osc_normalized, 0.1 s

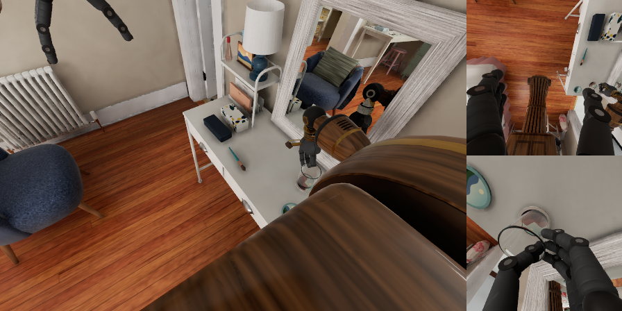R 402 -601 97, -18 -7 -98, 86 -49 -12, 0, tips 0 -7 144, 23 4 145, 0 9 146, -23 1 145. L 667 -43 619, 0 0 -100, 0 -100 0, 126, tips 0 76 145, 23 -74 147, 0 -74 147, -23 -74 147. Camera 115 -42 818, 53 -34 -78, -54 -84 0

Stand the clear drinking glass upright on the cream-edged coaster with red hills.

[0.001, 0.000, -0.012, 0.000, 0.000, 0.000, 1.00, 0.000, 0.000, 0.000, 0.000, 0.000, 0.000, 0.000, 0.000, 0.000, 0.000, 0.000, 0.000, 0.000, 0.000, 0.000, 0.000, 0.000, 0.000, -1.00, 0.000, 0.000, 0.000, 0.000, 0.000, 0.000, 0.000, 0.000, 0.000, 0.000, 0.000, 0.000]
